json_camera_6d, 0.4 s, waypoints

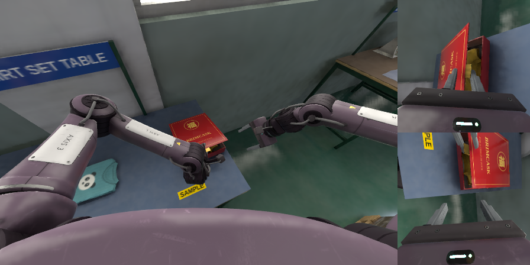R 215 31 608, -42 34 84, -36 -91 19, 80. L 28 79 643, 18 -29 94, 27 93 23, 30. Base. Head 0 54. Camera 696, 0 -58 -82
{"right": {"position": [0.215, 0.031, 0.608], "rotation": [-0.833, 0.225, -0.506, -0.363, -0.912, 0.192], "gripper": 0.080}, "left": {"position": [0.028, 0.079, 0.643], "rotation": [0.946, -0.210, -0.248, 0.268, 0.935, 0.232], "gripper": 0.030}, "base": [0.000, 0.000, 0.000], "head": [0.001, 0.949]}

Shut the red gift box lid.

{"right": {"position": [0.215, 0.031, 0.608], "rotation": [-0.833, 0.225, -0.506, -0.363, -0.912, 0.192], "gripper": 0.080}, "left": {"position": [0.028, 0.087, 0.648], "rotation": [0.948, -0.211, -0.239, 0.267, 0.934, 0.236], "gripper": 0.030}, "base": [0.000, 0.000, 0.000], "head": [0.001, 0.949]}
